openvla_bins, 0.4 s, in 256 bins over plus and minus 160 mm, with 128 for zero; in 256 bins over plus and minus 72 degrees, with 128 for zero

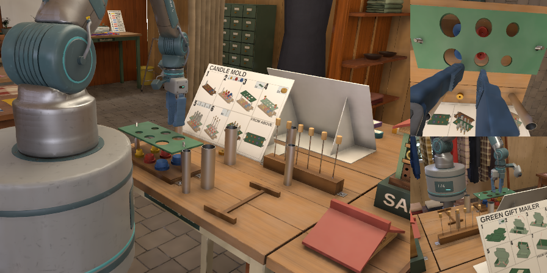R -103 -51 1300, -3 95 32, -49 -29 82, 30. Base. Camera 522, 3 -94 -33

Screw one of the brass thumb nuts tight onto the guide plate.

137 125 161 129 82 112 85 128 128 128
